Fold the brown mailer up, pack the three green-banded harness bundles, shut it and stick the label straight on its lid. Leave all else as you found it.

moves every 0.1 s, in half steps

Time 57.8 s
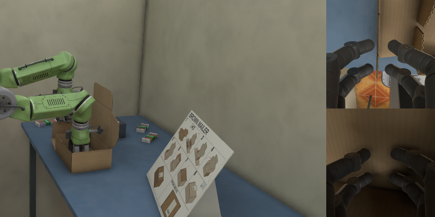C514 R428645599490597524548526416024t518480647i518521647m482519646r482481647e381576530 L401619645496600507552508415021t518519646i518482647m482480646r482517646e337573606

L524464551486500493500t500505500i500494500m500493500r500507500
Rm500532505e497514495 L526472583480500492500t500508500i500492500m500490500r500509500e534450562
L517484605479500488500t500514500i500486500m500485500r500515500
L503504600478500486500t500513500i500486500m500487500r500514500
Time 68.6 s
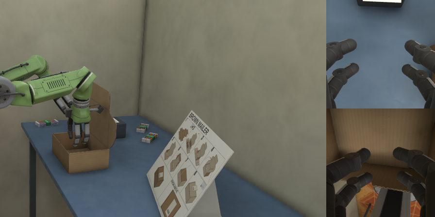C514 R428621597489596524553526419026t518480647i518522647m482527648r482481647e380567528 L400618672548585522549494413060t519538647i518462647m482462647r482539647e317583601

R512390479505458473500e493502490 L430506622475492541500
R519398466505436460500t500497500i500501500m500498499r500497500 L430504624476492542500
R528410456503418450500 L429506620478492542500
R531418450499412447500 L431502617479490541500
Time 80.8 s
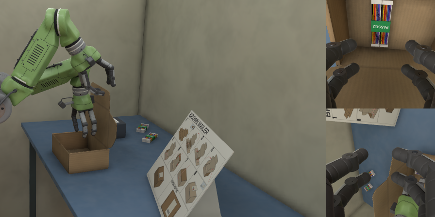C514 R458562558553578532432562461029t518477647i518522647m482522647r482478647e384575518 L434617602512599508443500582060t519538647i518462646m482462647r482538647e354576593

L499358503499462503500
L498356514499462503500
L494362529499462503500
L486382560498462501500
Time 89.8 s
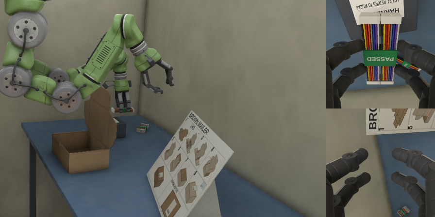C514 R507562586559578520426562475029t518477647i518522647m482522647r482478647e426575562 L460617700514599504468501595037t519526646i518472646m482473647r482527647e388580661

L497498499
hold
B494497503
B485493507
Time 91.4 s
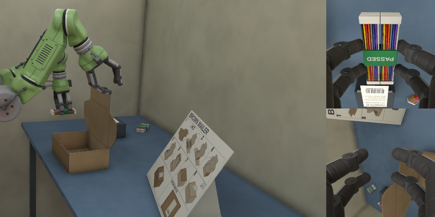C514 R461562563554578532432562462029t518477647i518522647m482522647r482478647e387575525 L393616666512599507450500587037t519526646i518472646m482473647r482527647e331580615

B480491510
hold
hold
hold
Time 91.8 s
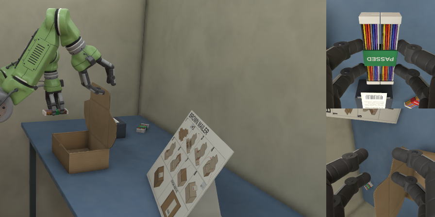C514 R458562561553578533433562460029t518477647i518522647m482522647r482478647e384575521 L388616663512599507449500586037t519526646i518472646m482473647r482527647e326580611

hold
hold
hold
hold
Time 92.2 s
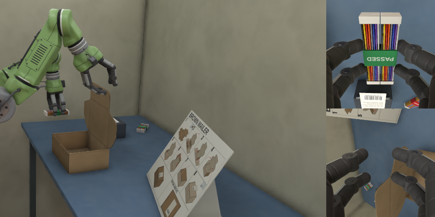C514 R458562562553578532432562460029t518477647i518522647m482522647r482478647e384575522 L388617664512599507449500586037t519526646i518472646m482473647r482527647e326580611

hold
hold
hold
hold
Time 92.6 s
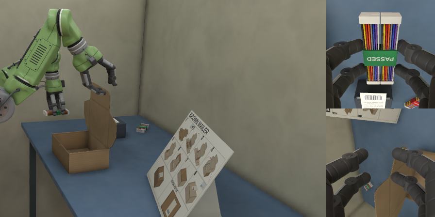C514 R459563562553578532432562460029t518477647i518522647m482522647r482478647e384575521 L389617664512599507449500586037t519526646i518472646m482473647r482527647e326580611

L502478490
L510462475
L530466446
L549488417
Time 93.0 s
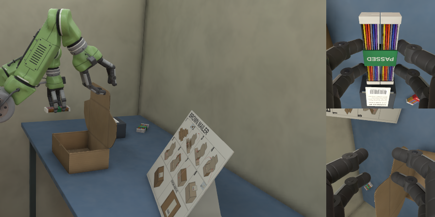C514 R458562562553578532433562460029t518477647i518522647m482522647r482478647e384575521 L392611659512599507448500586037t519526646i518472646m482473647r482527647e327577609

L561506396
L567516389
L569522383
L568522386
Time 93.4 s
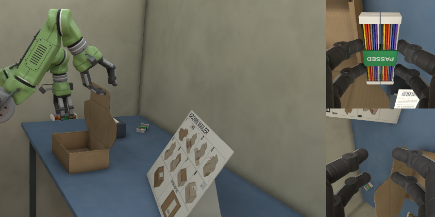C514 R459562562553578532432562460029t518477647i518522647m482522647r482478647e384575522 L405614637512599508448499586037t519526646i518472646m482473647r482527647e331577603

L564520392
L557518402
L545514423e532504483
L531510448
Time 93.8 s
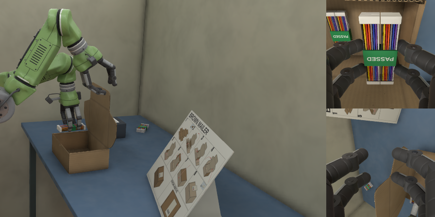C514 R458562562553578532432562460029t518477647i518522647m482522647r482478647e384575522 L418618617512599508448499586037t519526646i518472646m482473647r482527647e338576599

L514506473
hold
L497498499
hold
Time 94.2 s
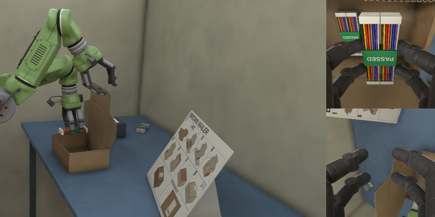C514 R459562562553578532432562460029t518477647i518522647m482522647r482478647e385575522 L420619614512599507449500586037t519526646i518472646m482473647r482527647e339577598

L498502501
L504518505
L512538507
L516560510
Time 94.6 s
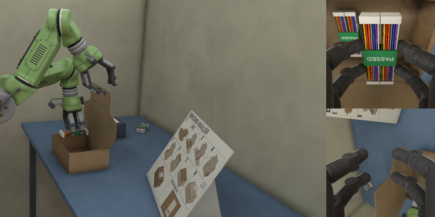C514 R458562562553578532432562460029t518477647i518522647m482522647r482478647e385575522 L421622614512599507449500586037t519526646i518472646m482473647r482527647e340578598

L516574510
L512580507
L507578506
L504564503
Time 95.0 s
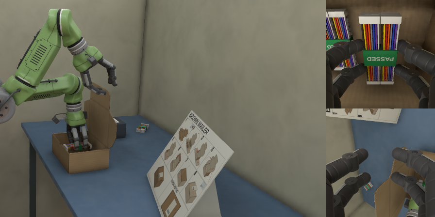C514 R459562562553578532432562460029t518477647i518522647m482522647r482478647e385575522 L425639616511599507448500586037t519526646i518472646m482473647r482527647e341583599

L500546500t500490497i500515496m500516496r500484496
L497524499t500496499i500505499m500506499r500495499
L497508499t500501500i500499500m500499500r500501500
Lt500501500i500499500m500499500r500501500
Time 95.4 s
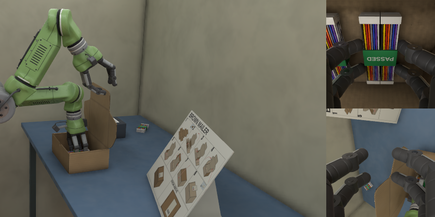C514 R458562562553578532432562460029t518477647i518522647m482522647r482478647e385575522 L425645616512599507449500586039t519526647i518472646m482472647r482527647e341585599

Lt500502500i500498500m500498500r500502500
Lt500502500i500498500m500498500r500502500
Lt500505500i500495500m500496500r500505500
Lr500504500
Li500497500
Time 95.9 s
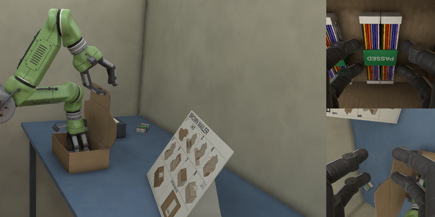C514 R459562562553578532432562460029t518477647i518522647m482522647r482478647e385575522 L425645616512599507449500586050t519532647i518466646m482468647r482533647e341585599

Li500499500
L497494499t500503500i500498500m500497500r500502500
L498470501t500506500i500495500m500494500r500505500
L498438501i500496500r500505500
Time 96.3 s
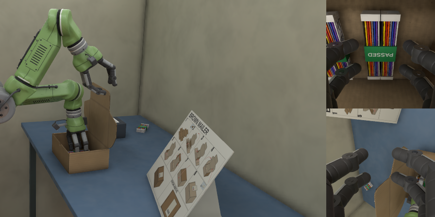C514 R459562562553578532432562460029t518477647i518522647m482522647r482478647e385575522 L425643616512599507449500586055t519535647i518465646m482465647r482534647e341584599

L496404502500498500500
L493382508500496500500
L481382529498488501500
L466400554499478503500
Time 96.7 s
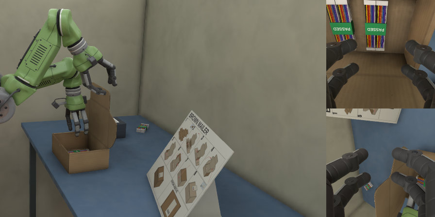C514 R458562562553578532432562460029t518477647i518522647m482522647r482478647e385575522 L423622619512599507446501584060t519538647i518462646m482462647r482538647e341577600

L447438585497470504500
L435470606497466504500
L427494617499462503500
L427502617501462502500
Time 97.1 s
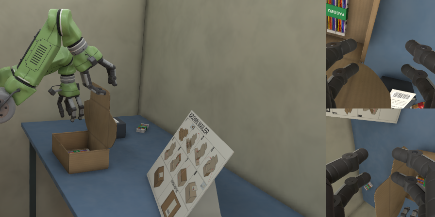C514 R458562562553578532432562460029t518477647i518522647m482522647r482478647e385575522 L409614641509599509425501567060t519539647i518462646m482462647r482538647e337573605

L427506617501462502500
L429508616501462502500
L430508613501462502500
L430508613501462502500
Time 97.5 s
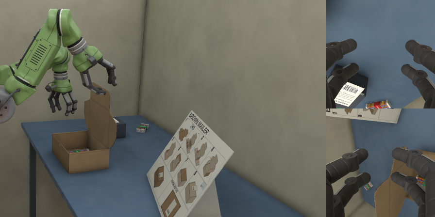C514 R458562562553578532432562460029t518477647i518522647m482522647r482478647e385575522 L394615665506599510410501544060t519539647i518462646m482462647r482538647e332573612

L431506610501464502500
L431506610503464501500
L431506610503462501500
L432506610503462501500
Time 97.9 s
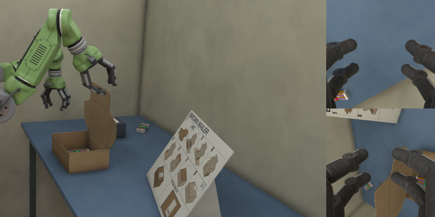C514 R458562562553578532432562460029t518477647i518522647m482522647r482478647e385575522 L380617687502599511402500519060t519539647i518462646m482462647r482538647e331572621

L433506607503462501500
L436506603504464500500
L444504591504464500500
L453502578504464500500
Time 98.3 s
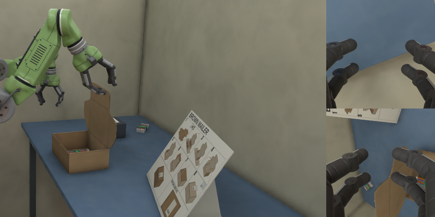C514 R458562562553578532433562460029t518477647i518522647m482522647r482478647e385575522 L367619708499599512400500493060t519539647i518462646m482462647r482538647e330569633

L462502560504470500500
L470502548504478500500
L483500526504488500500
hold
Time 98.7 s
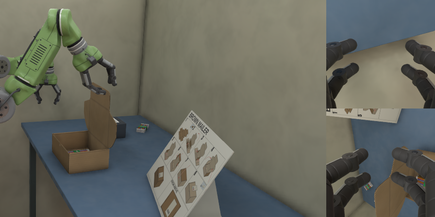C514 R458562562553578532433562460029t518477647i518522647m482522647r482478647e385575522 L362619716497599513402500480060t519539647i518462646m482462647r482538647e329567639

hold
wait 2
L499498498
hold
L500498496
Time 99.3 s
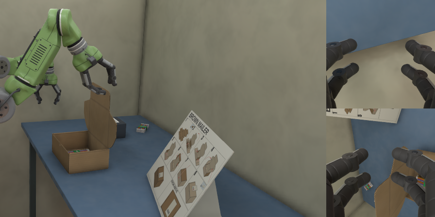C514 R458562562553578532432562460029t518477647i518522647m482522647r482478647e385575522 L362619716497599514402500480060t519539647i518462646m482462647r482538647e329567639

hold
hold
hold
hold
B505501496
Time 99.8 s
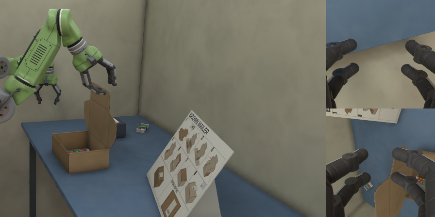C514 R458562562553578532432562460029t518477647i518522647m482522647r482478647e385575522 L362619716497599514402500480060t519539647i518462646m482462647r482538647e329567639

B513503488
B523505479
B532506472
B540508465
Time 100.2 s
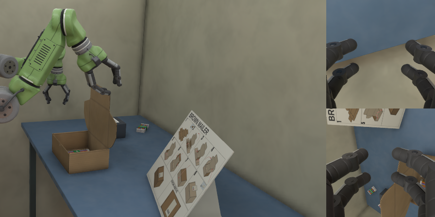C514 R463562560555578530431562463029t518477647i518522647m482522647r482478647e390575524 L373619717498599514401500484060t519539647i518462646m482462647r482538647e341567643

B547509459
B552510454
B555510452
B556510450
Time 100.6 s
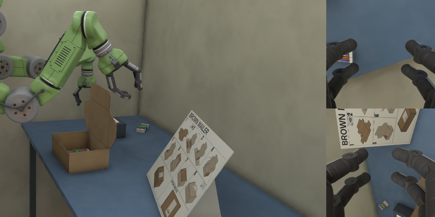C514 R481562556557578523427562471029t518477647i518522647m482522647r482478647e403575528 L410619723499599514400500496060t519539647i518462646m482462647r482538647e370567653

B556510450
B554509452
B551509455
B546508460
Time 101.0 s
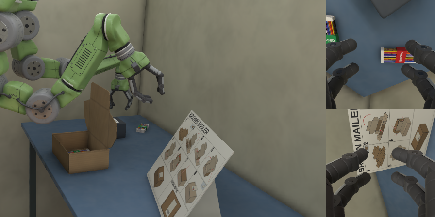C514 R501562546560578514423562483029t518477647i518522647m482522647r482478647e418575530 L457619722501599514401500511060t519539647i518462646m482462647r482538647e402567658

B538508466
B530506473
B521504481
B512502490
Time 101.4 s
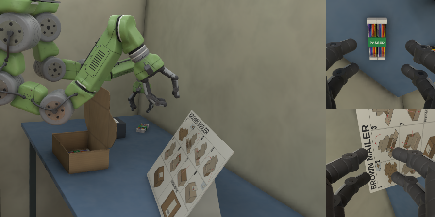C514 R512562540561578509422562489029t518477647i518522647m482522647r482478647e427575530 L482619718502599514402500520060t519539647i518462646m482462647r482538647e421567659

hold
hold
hold
hold
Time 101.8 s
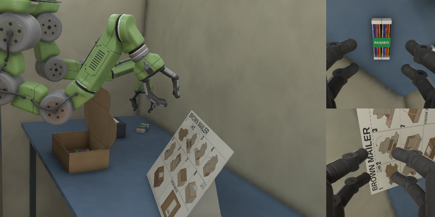C514 R511562539562578509422562490029t518477647i518522647m482522647r482478647e428575530 L483619718503599514402500520060t519539647i518462646m482462647r482538647e423567660

hold
hold
hold
hold
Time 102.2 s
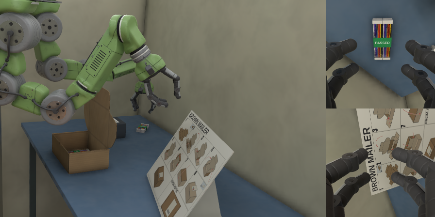C514 R512563539561579509422562490029t518477647i518522647m482522647r482478647e428575530 L484619718503599514402500520060t519539647i518462646m482462647r482538647e423567660

hold
L497518508500498500500
L500540520500496500500
L502564528500496500500
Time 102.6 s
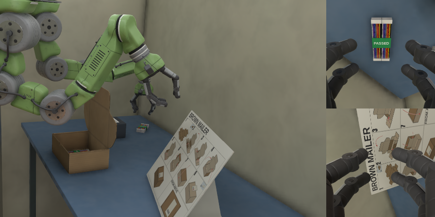C514 R511562539562578509422562490029t518477647i518522647m482522647r482478647e428575530 L483622719502599514402500519060t519539647i518462646m482462647r482538647e424568661

L502574532500496500500
L499582531
L499578525501498497500
L498566514
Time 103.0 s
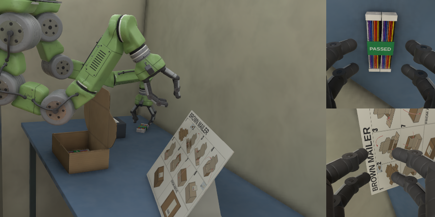C514 R512562539561578509422562490029t518477647i518522647m482522647r482478647e428575530 L484637726501599513401499517060t519539647i518462646m482462647r482538647e426571666

L499548507t500497500i500503500m500503500r500497500
R498500496 L499526503t500492500i500508500m500508500r500491500
Lt500488500i500512500m500512500r500488500
Lt500488500i500512500m500512500r500488500
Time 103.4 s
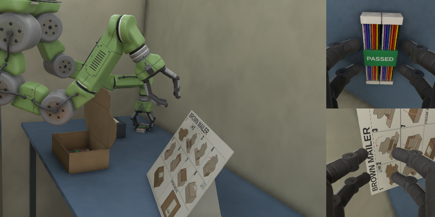C514 R512562539561578509422562490029t518477647i518522647m482522647r482478647e428575530 L484646727503599513401500516048t519531647i518468646m482468647r482531647e427572667

Lt500488500i500512500m500513500r500487500
Lt500496500i500502500m500502499r500497499
Lt500494498i500509498m500510497r500491497
Lt500490496i500517495m500518494r500484494
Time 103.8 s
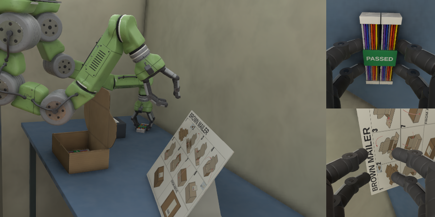C514 R512562539561578509422562490029t518477647i518522647m482522647r482478647e428575530 L484646727503599514401500517039t519527647i518472647m482472647r482527647e427572667

Lt500486495i500522493m500523492r500479493
hold
L497494499
L499470498m500521493
L498440496500504500500
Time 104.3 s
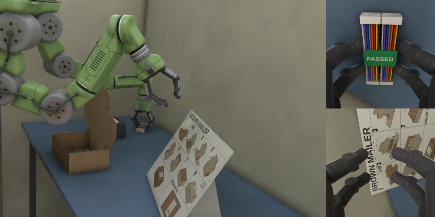C514 R512563539561578509422562490029t518477647i518522647m482522647r482478647e428575530 L484646727502599513401500517037t519526647i518472646m482473647r482526647e426572666

L499406489500524500500
L499386479499550503500
L501382460497576504500
L500392445496594502500
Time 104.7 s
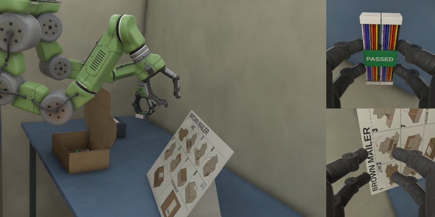C514 R512562539561578509422562490029t518477647i518522647m482522647r482478647e428575530 L485624723506599512411500546037t519526647i518473646m482473647r482526647e424568664

L500412436496604502500
L503432437498606501500
L502456448499600498500
L502474466501586497500e495508494
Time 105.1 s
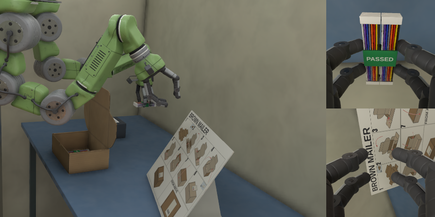C514 R512562539561578509422562490029t518477647i518522647m482522647r482478647e428575530 L485609711512599505464500593037t519526647i518473646m482473647r482526647e421566659

Re504500500 L499488483501554497500e500510500
L499494494
hold
hold
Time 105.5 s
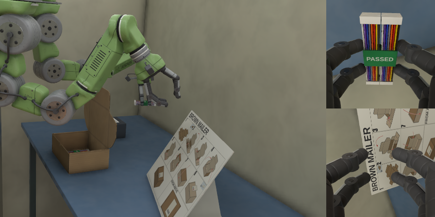C514 R512562539561578509422562490029t518477647i518522647m482522647r482478647e428576530 L486608709514599502487500599037t519526647i518473646m482473647r482526647e421568659

B499500501
B493498506
B483496516
B470492527
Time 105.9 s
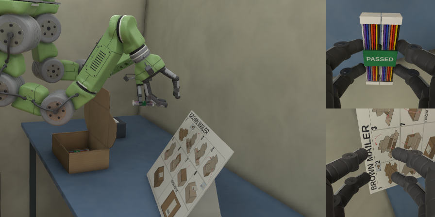C514 R511563541561579510422562488029t518477647i518522647m482522647r482478647e426576530 L482608710514599502485500599037t519526647i518473646m482473647r482526647e417567659

B458489538
B447486547
L490492494 B440484554
B436482558
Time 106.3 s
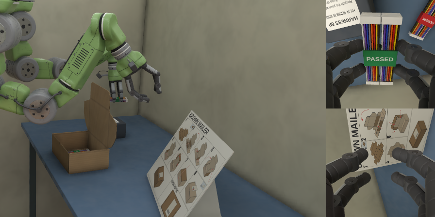C514 R493562550560578518425562479029t518477647i518522647m482522647r482478647e412576529 L443608715514599504472500596037t519526647i518473646m482473647r482526647e386568655

B436482559
B438482557
B442484553
B448485548
